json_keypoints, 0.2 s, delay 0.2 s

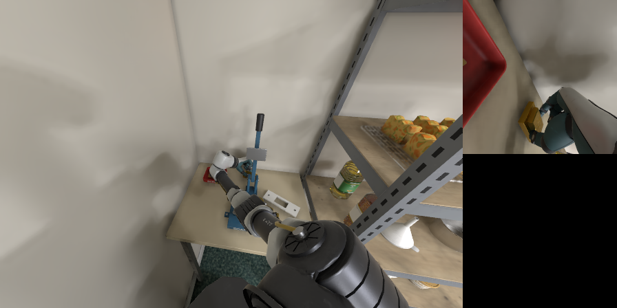R 430 -569 23, -60 -30 -74, 44 -90 0, 15, tips 15 26 124, 14 68 126, 7 44 67, -10 40 59, -21 40 54. Base. Head -44 38. Camera 61 -65 658, 56 -54 -63, -69 -72 1
{"arm": {"points": [502.1, -533.0, 112.2, 422.6, -553.0, 22.8, 437.9, -584.0, 22.8], "thumb": [14.7, 26.5, 124.4], "index": [14.4, 68.4, 125.7], "middle": [6.7, 43.7, 67.4], "ring": [-9.7, 40.2, 59.4], "little": [-21.2, 39.8, 54.0]}, "base": [0.0, 0.0, 0.000], "head": [-0.764, 0.662]}

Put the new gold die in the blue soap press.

{"arm": {"points": [519.9, -519.6, 143.2, 443.5, -545.9, 53.9, 452.6, -564.4, 54.0], "thumb": [15.6, 46.9, 118.6], "index": [18.0, 46.9, 118.7], "middle": [6.7, 44.2, 63.3], "ring": [-9.7, 41.7, 56.4], "little": [-21.4, 41.3, 51.4]}, "base": [0.0, 0.1, 0.000]}
